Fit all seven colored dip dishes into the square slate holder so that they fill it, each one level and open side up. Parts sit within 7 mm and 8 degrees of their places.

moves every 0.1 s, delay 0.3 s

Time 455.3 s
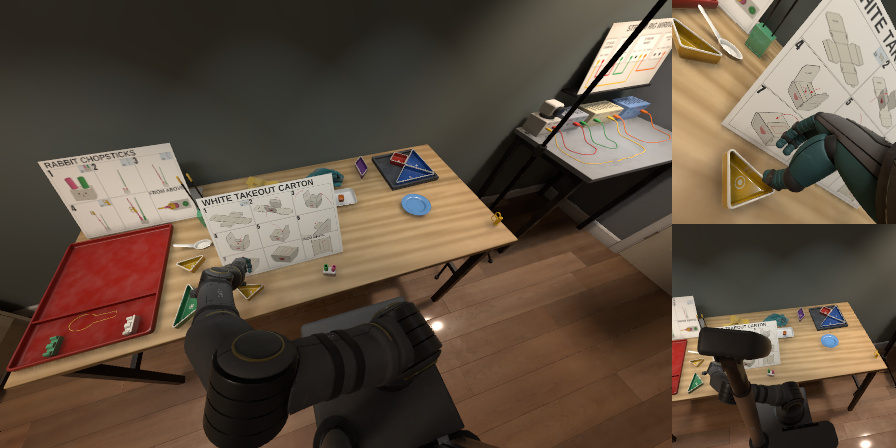C552 R429667326500600500494500600031t513517605i518561605m504561605e479576254

R500525498501501500500t500505500i500496500m500495500
R501530499t500505500i500496500m500495500
R501527500t500505500i500496500m500495500
R501521500t500504500i500496500m500495500
R501516500t500504500i500496500m500495500
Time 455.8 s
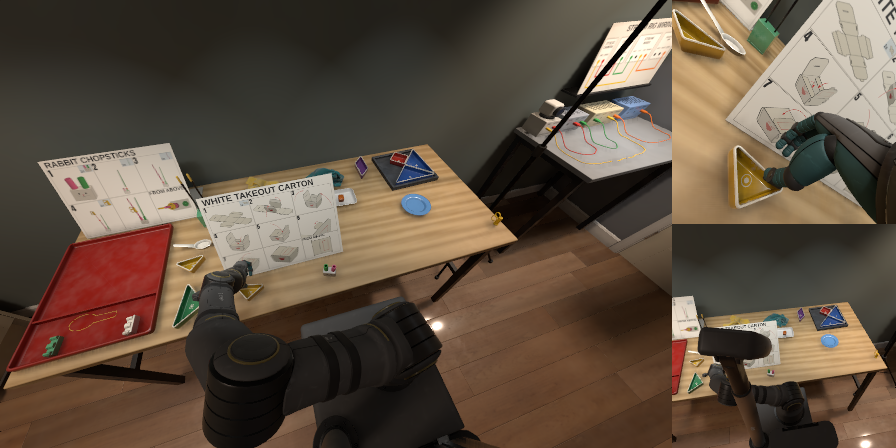C552 R428674326501600501494499600024t513521605i518558605m504557605e476581253

R501508501t500504500i500496500m500495500
Rt500504500i500496500m500495500
Rt500505500i500495500m500495500
Rt500505500i500495500m500495500
Rt500505500i500495500m500495500
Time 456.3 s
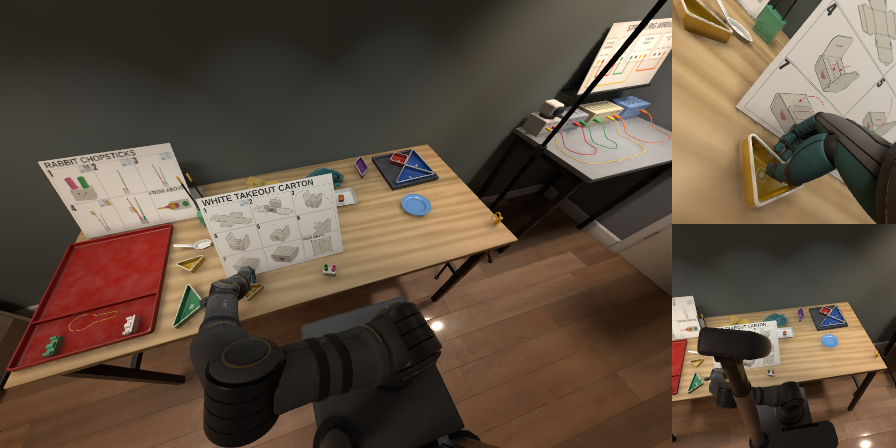C552 R428681326500600501494499600011t513527605i518552605m504550605e474585254

Rt500505500i500495500m500495500
Rt500500499i500495500m500499500
Rt500503499i500497500m500498499
Rt501515494i499493496m500494496
Rt503527487i498486492m501490494
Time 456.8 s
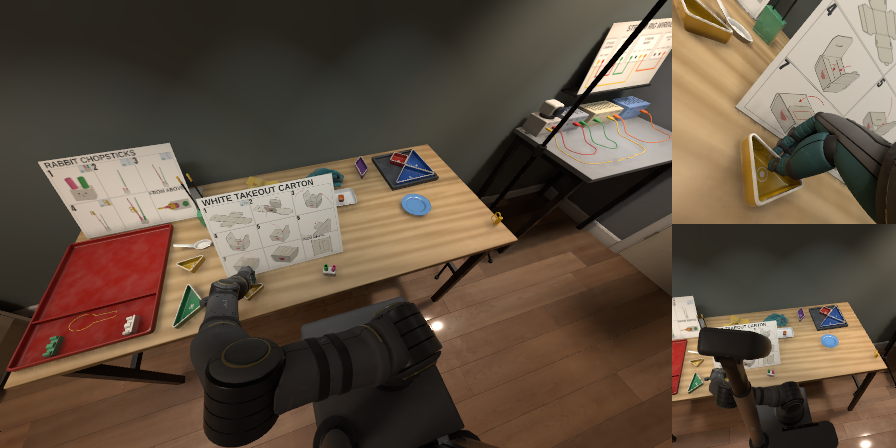C552 R428680326500600501494499600001t513531605i518545606m503545606e474585254

Rt505534481i498481489m501488493
hold
Rt504532482i496482490m500488493
Rt505531482
hold
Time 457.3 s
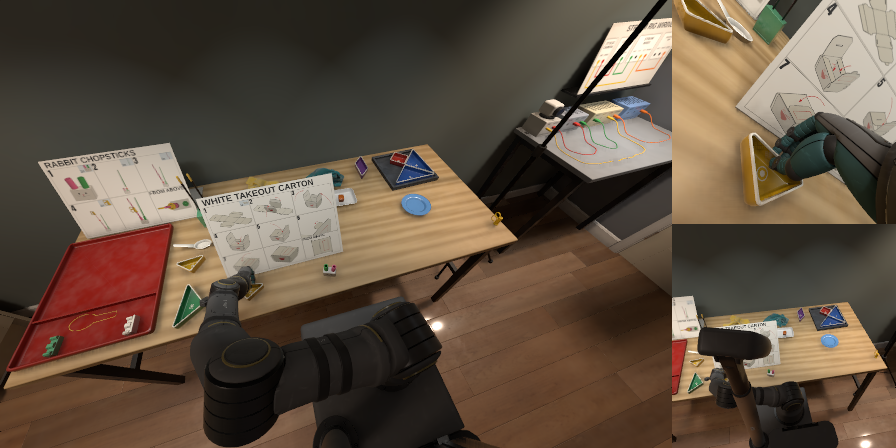C552 R428681326500600501494499600000t513534604i518544605m503544605e474585254

hold
hold
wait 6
R501493501
R501484501
R501470500
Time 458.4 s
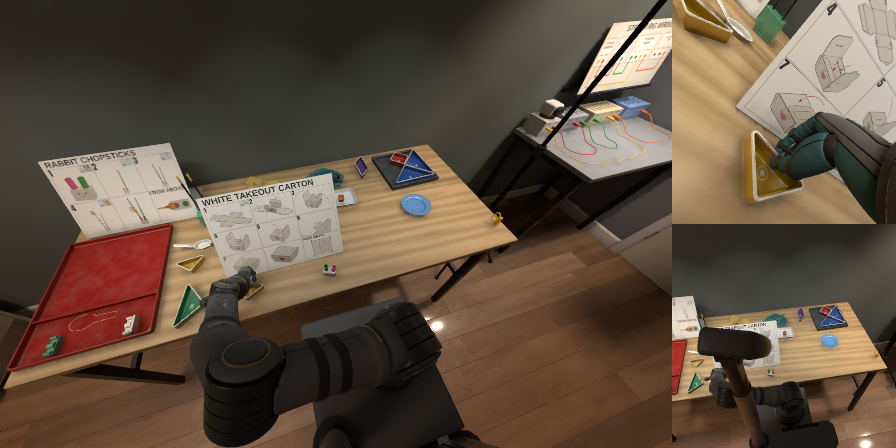C552 R428681326500600501494499600000t513534604i518544605m502543605e474585254

R500458500
R500452500
R501454501
R501470501
R501486501
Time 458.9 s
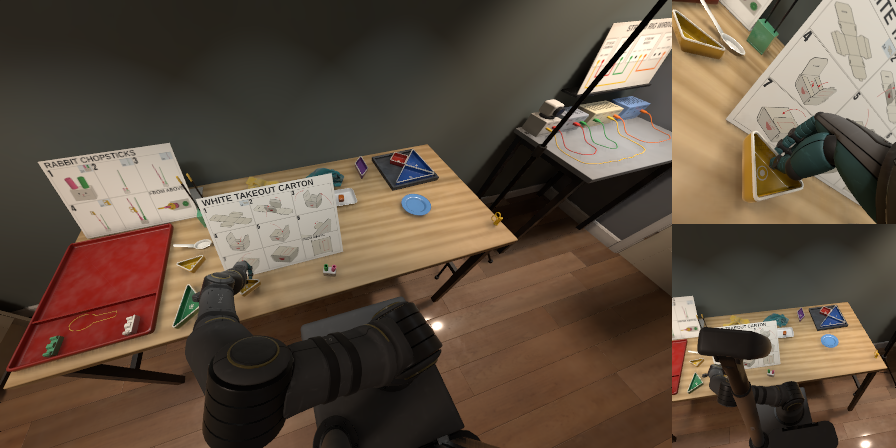C552 R428666326500600501494499600000t513534604i518544605m502543605e479576253

hold
hold
hold
hold
hold
hold
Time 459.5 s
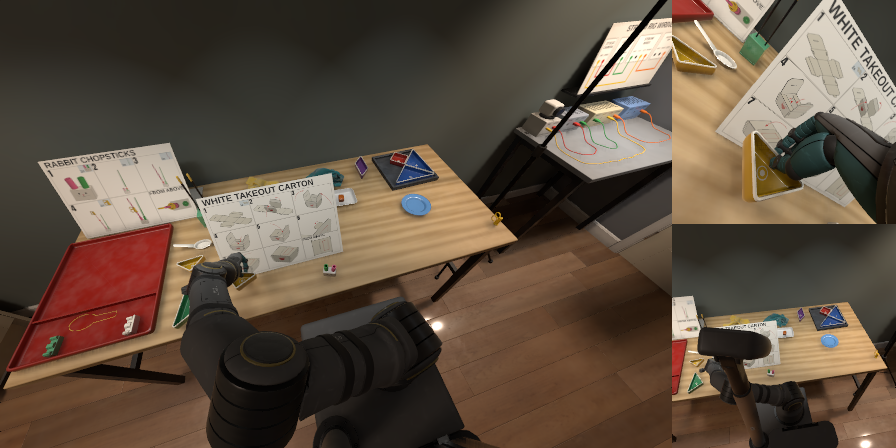C552 R428659325500600501494499600000t513534604i518544605m502543605e482572253

R501500501
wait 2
R508491508500495500500
R515481518500490500500
R524470529500484501500
R529464535499481501500
R532461538500479500500
R535461537500478500500
R538462534500478500500
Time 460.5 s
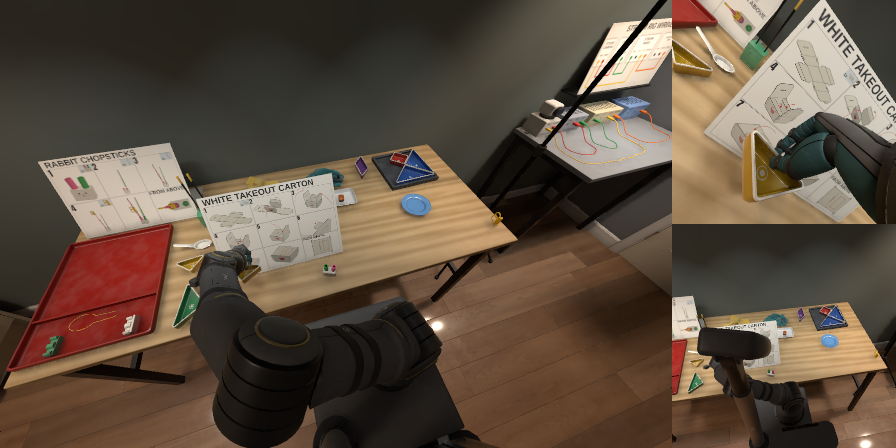C552 R434651333500600501480499598000t513534604i518544605m502543605e490561261

R541463531499478500500
R545465527500478500500
R549467524500478500500
R552470522500478500500
R554473521500478500500
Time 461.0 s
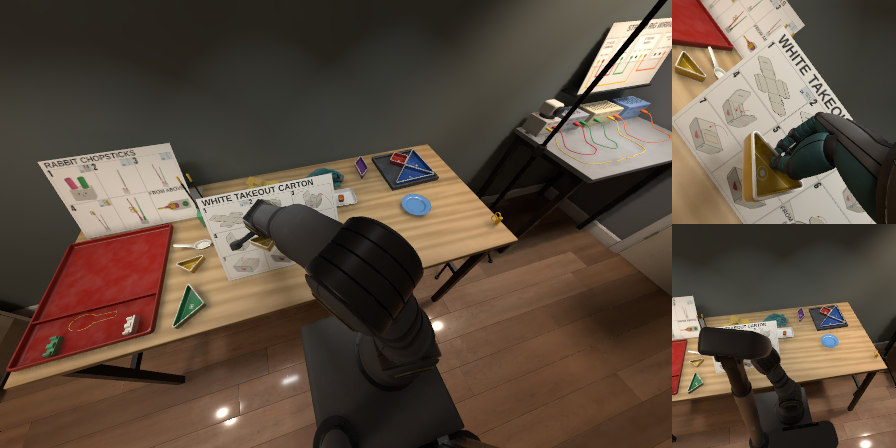C552 R452633349499600500447500585000t513534604i518544605m502543605e516547278

R556477520500477501500
R556480520500478501500
R549483518500480501500
R539487514500484500500
R523493509
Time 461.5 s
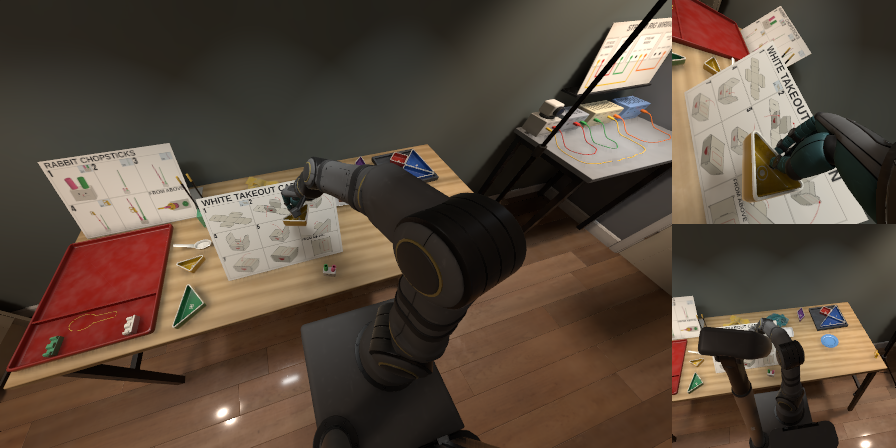C552 R476620359498600500421499561000t513534604i518544605m502543605e530545279

R510497504500496499500
hold
R501500501
hold
hold
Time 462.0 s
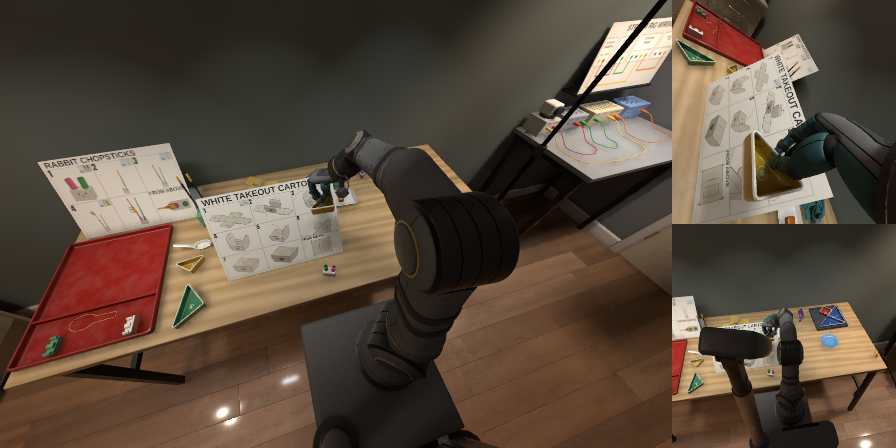C552 R489616363498600500411498545000t513534604i518544605m502543605e528546281

B501498500
B504494500
B510486500
B515478500
B520471500
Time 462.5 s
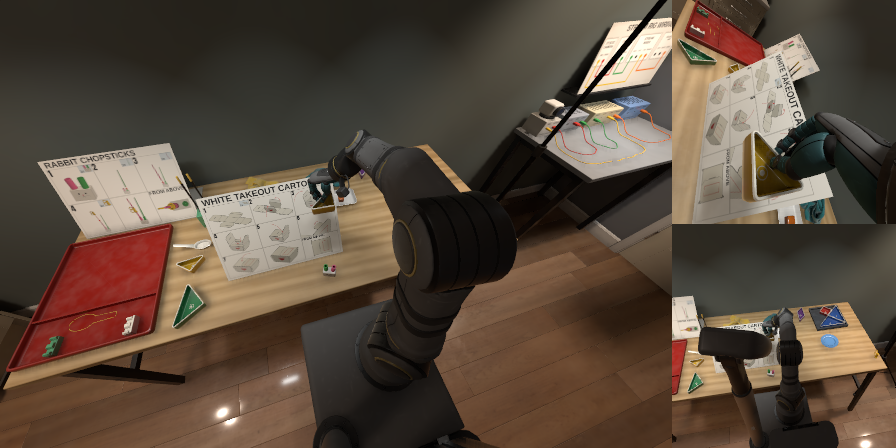C552 R490616363498600500411498545000t513534604i518544605m502543605e529546282

B524465500
B528460500
B532455500
B535450500
B537446500
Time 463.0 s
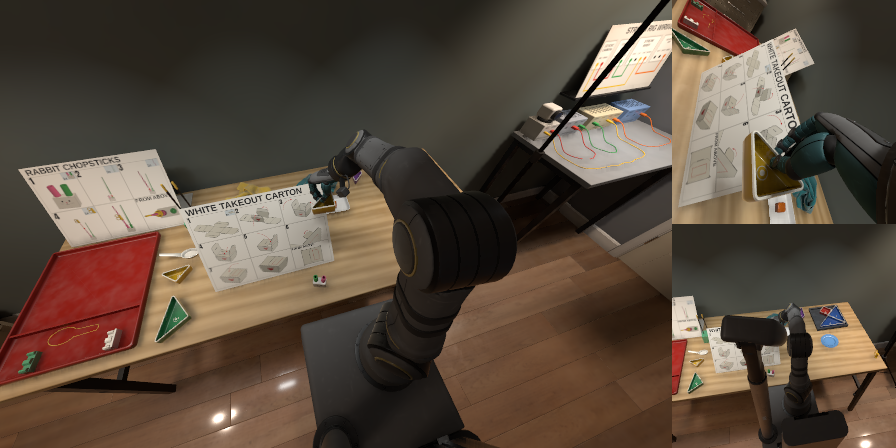C552 R490616363498600500411498545000t513534604i518544605m502543605e530546284

R501500501 B538444500
B540442500
B540442500
B540442501
B539444501
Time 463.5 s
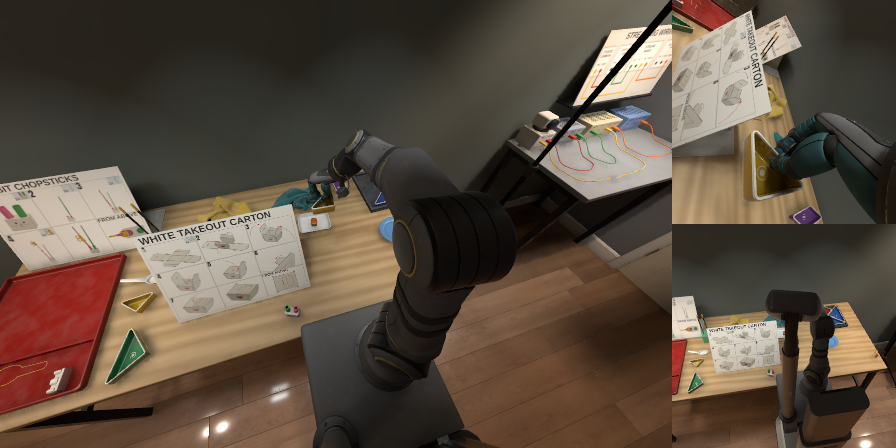C552 R489616363498600500411498545000t513534604i518544605m502543605e530546284

B537446500
B535449500
B532454500
B528459500
B524465500
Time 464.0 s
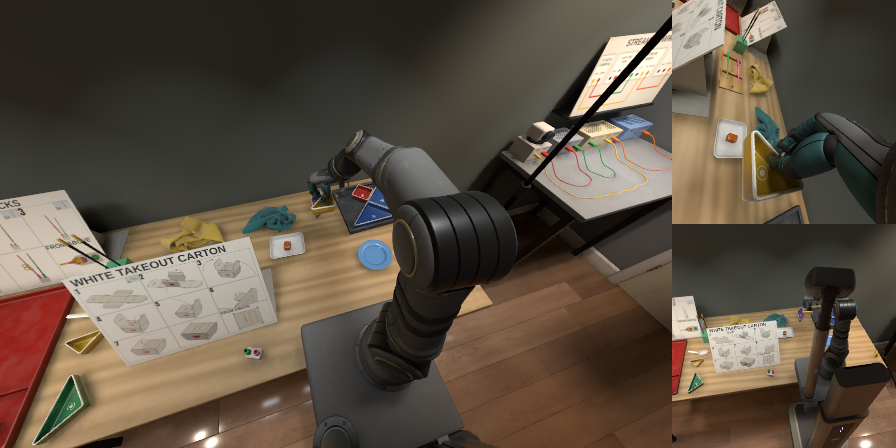C552 R489616363498600500411498545000t513534604i518544605m502543605e530546283

B520471500
B515478500
B510486500
B505493500
hold
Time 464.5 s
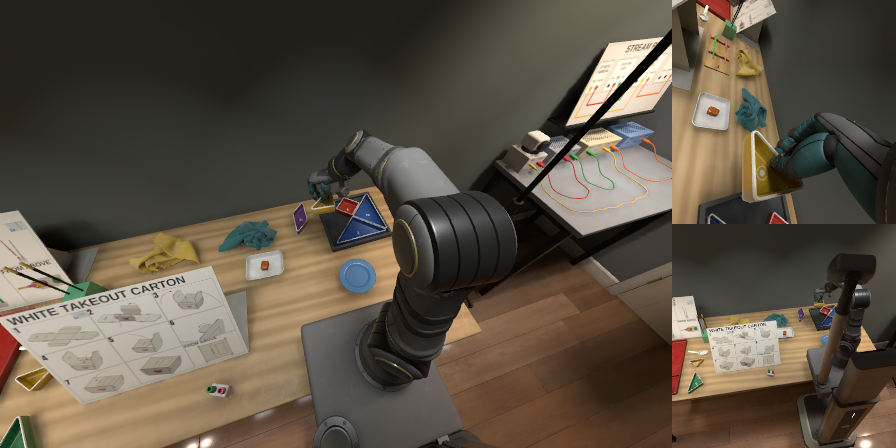C552 R489616363498600500411498545000t513534604i518544605m502543605e528546281

hold
hold
hold
R501505503500495500500
R502511504500490500500
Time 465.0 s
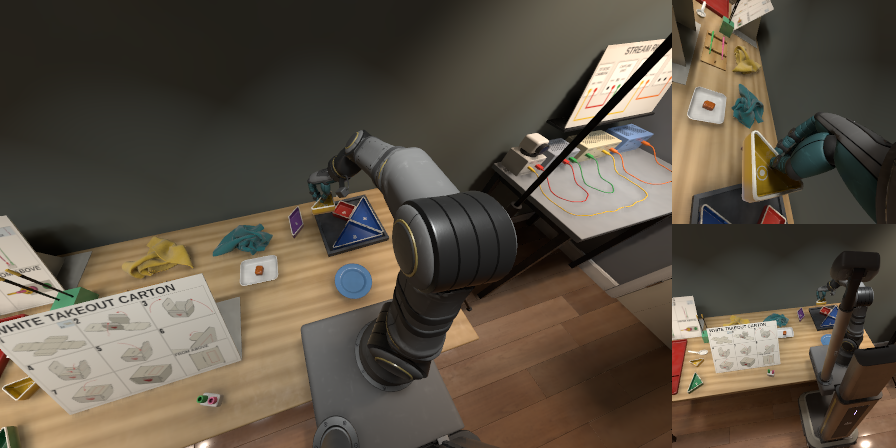C552 R489616363498600500411498545000t513534604i518544605m502543605e528546281

R503517506500485501500
R503521507500481501500
R505525509500479501500
R508528511500479500500
R512530514500479500500
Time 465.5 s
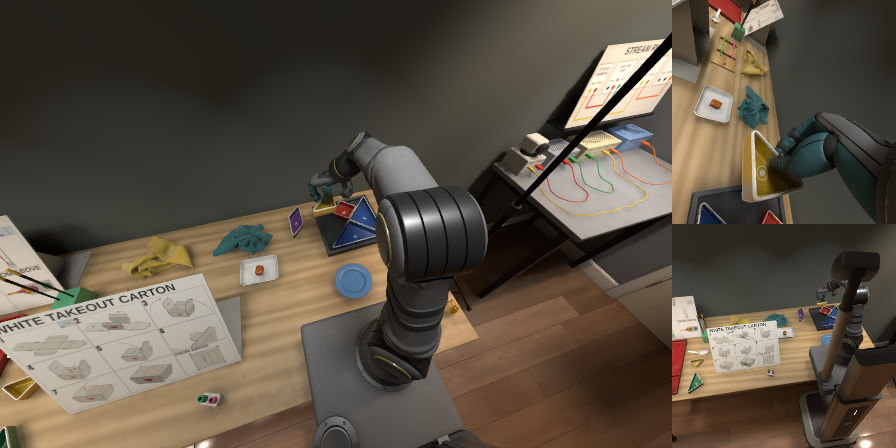C552 R490621365498600500405498532000t513534604i518544605m502543605e520548288

R514532517499479501500
R516535521499479501500
R516538526500479500500
R515541533500480500500
R513543537500481500500
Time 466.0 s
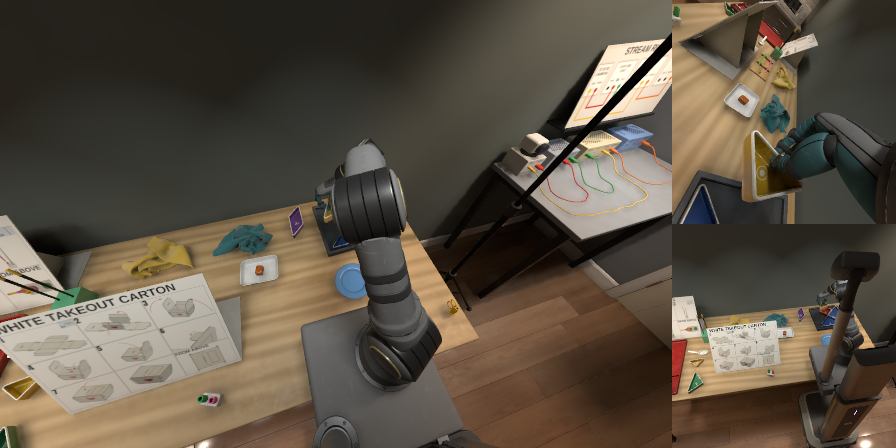C552 R494635371497600498400497498000t513534604i518544605m502543605e510559307

R510547536500483501500e509560545
R507549532501486501500e511561537
R504547522501491500500
R503539513501495500500
R501523505
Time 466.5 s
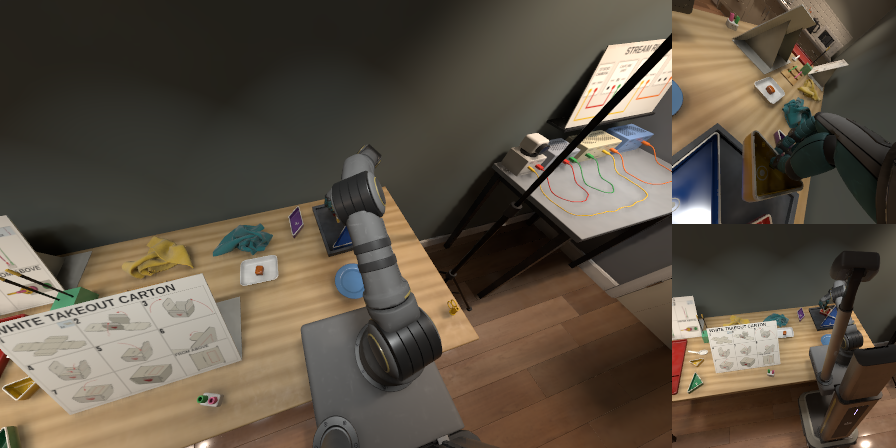C552 R500655386497600496406496466000t513534604i518544605m502543605e513585329

hold
hold
hold
R501499500
hold
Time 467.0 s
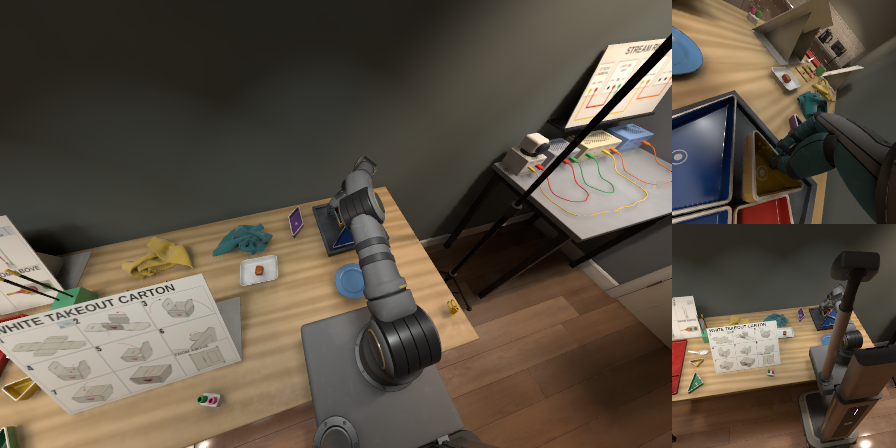C552 R501668391497600497408496460000t513534604i518544605m502543605e515595333

hold
R501499500
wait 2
R499501499501499500500
R498503497
R498506497
R500509499
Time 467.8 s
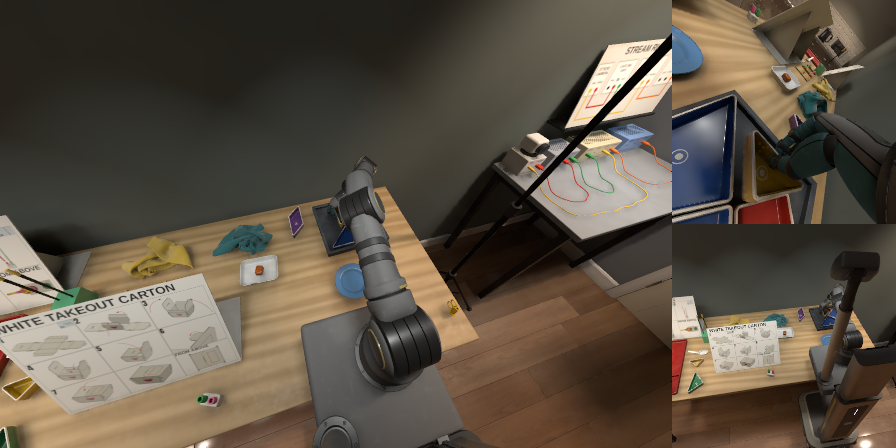C552 R501668391497600497408496460000t513534604i518544605m502543605e515594333

R500513500
R500515500
R500515500
R501514500
R501511500501500500500
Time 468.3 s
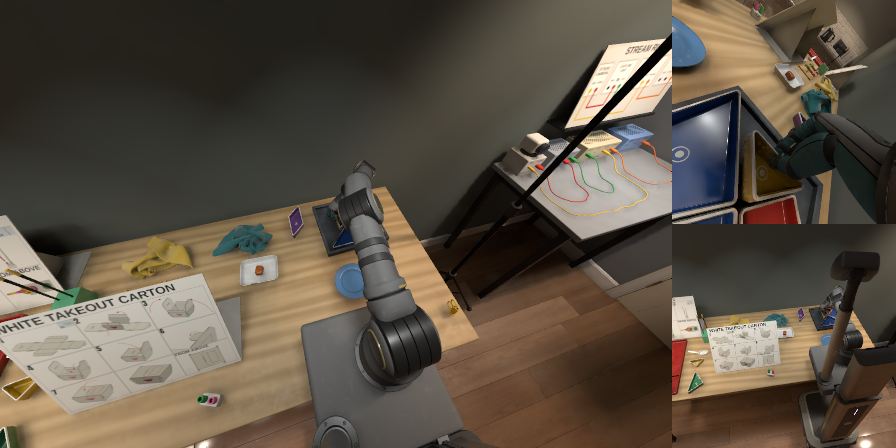C552 R501673390497600498409497460000t513534604i518544605m502543605e515597334

R501508500
R500504500
hold
hold
R500501500t503517493i499490496m501494497
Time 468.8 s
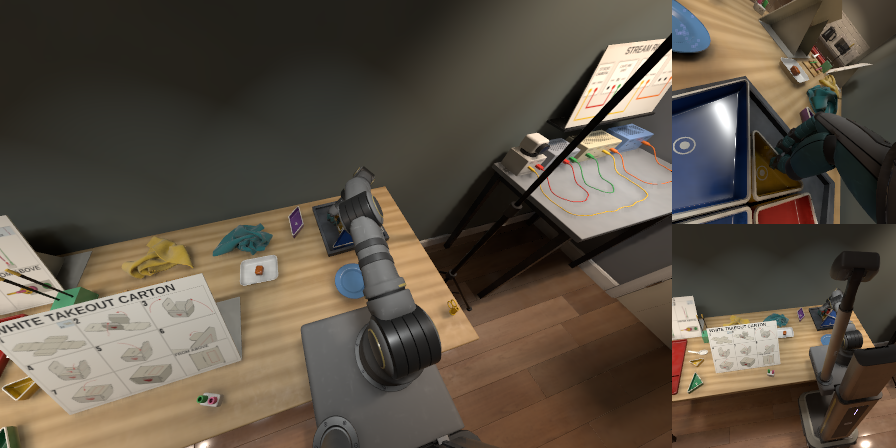C552 R501678390497600498409497460000t513534604i518544605m502543605e516599334

Rt500501500i500499500m500499500
Rt500499500i500501500m500501500
R500500500t500499500i500501500m500502500
Rt500499499i500502499m500502499
R501497500t500498500i500503500m500503500
R501489500t500492500i500510500m500510500
R500478500t500486500i500514500m501513500
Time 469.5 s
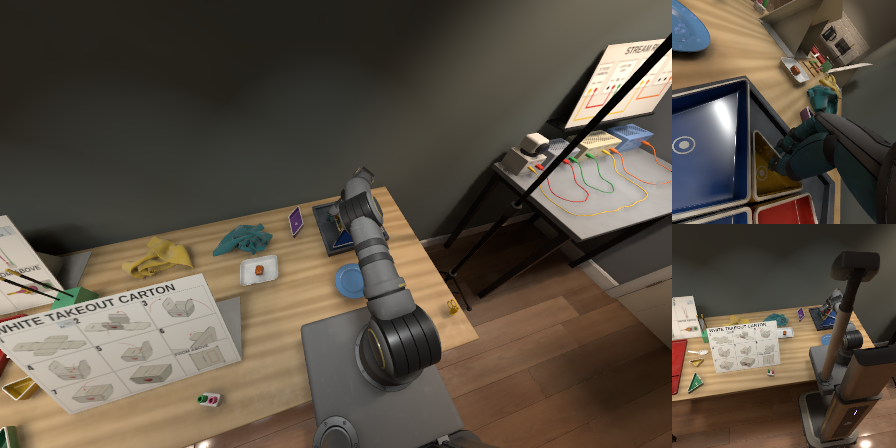C552 R501678390497600498409497460002t513531604i518546605m502545605e515599334

R495466498500502500500t500488500i500511500m501513500
R490457495500504500500e488468487
R480451490500508500500
R471450486500511499500t500499500m501501500
R464451482500514499500
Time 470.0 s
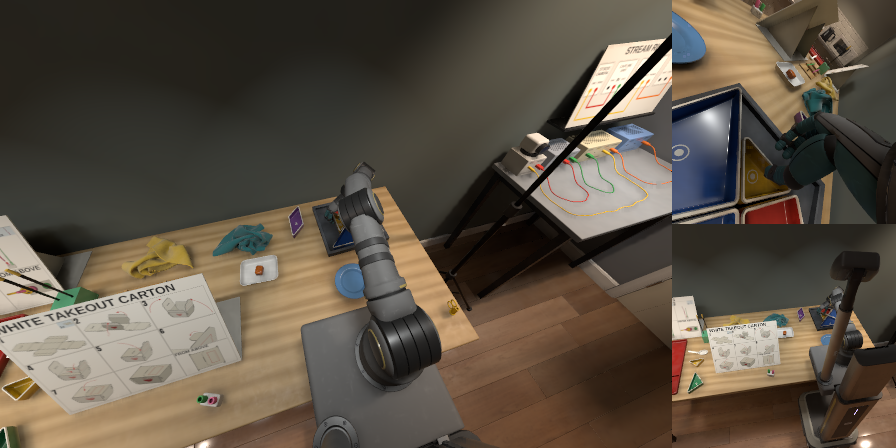C552 R500669390497600499408497461028t513519604i518560605m503559605e513591332

R460454480499516500500
R459455480499517500500
R458456480499517500500e487466460
R457456480500518500500e489469458
R457457480500518500500
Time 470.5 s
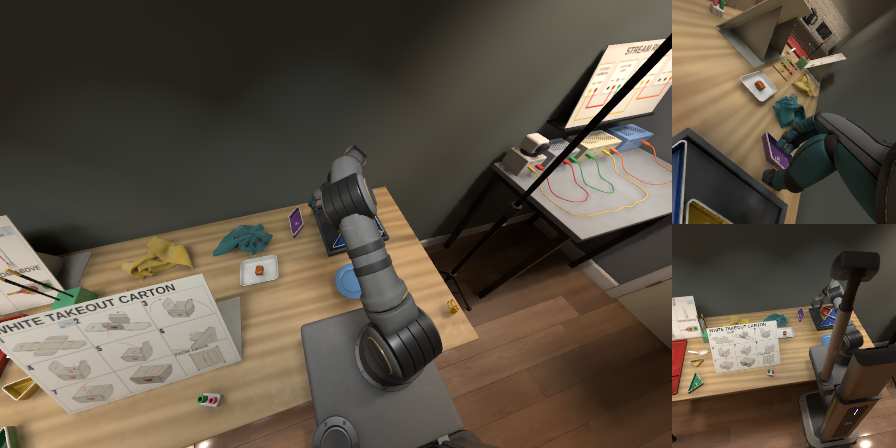C552 R484647382498600499402498481031t513517604i518561605m504561605e505570316

R457457480500519500500
R457457480500519500500
R457457480500520500500
R458458480500520500500
R463463483500518500500
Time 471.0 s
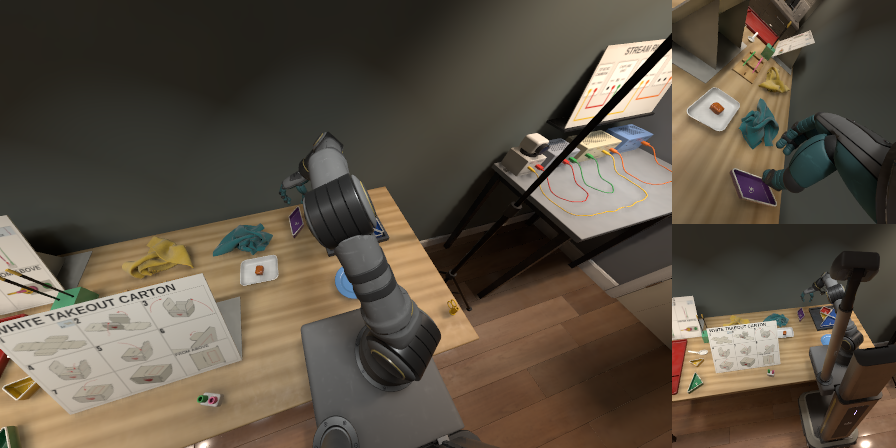C552 R464626373498600500401498511031t513517604i518561605m504561605e503557297

R469469486500515500500
R481481492500509500500
hold
hold
hold
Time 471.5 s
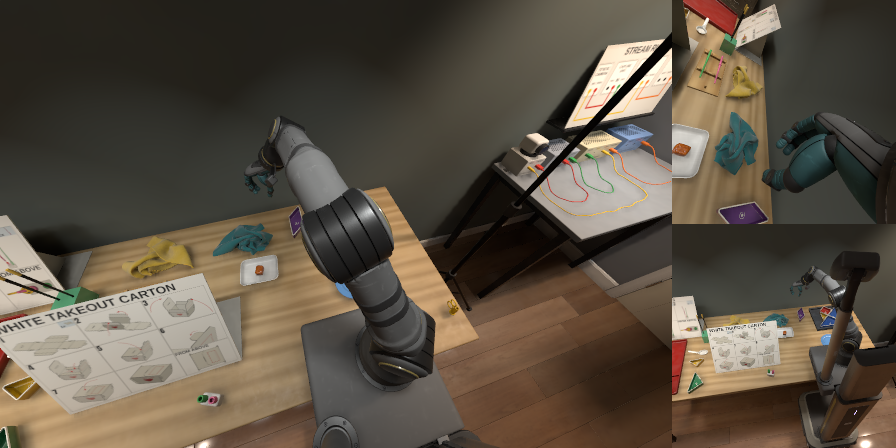C552 R446609364499600501408499539031t513517604i518561605m504561605e504552286

hold
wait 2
B498503500
B496509500
B492516500
B489523500
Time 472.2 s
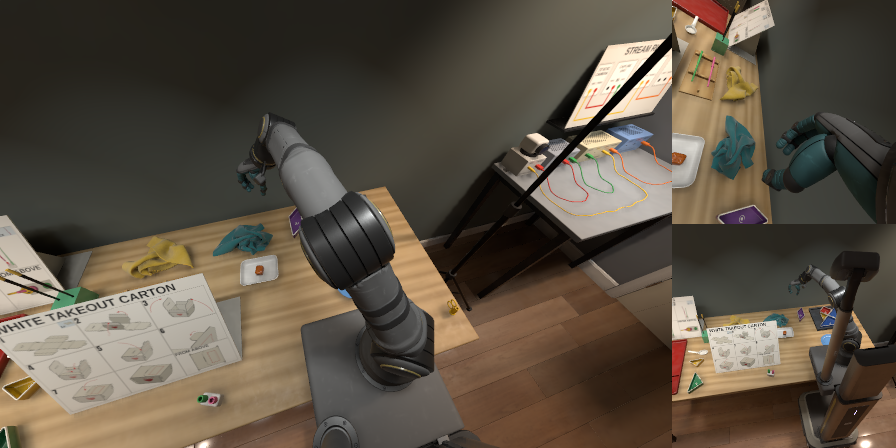C552 R445608364499600501408499540031t513517604i518561605m504561605e504552285

B486529500
B483535500
B480540500
B477545500
B475550500
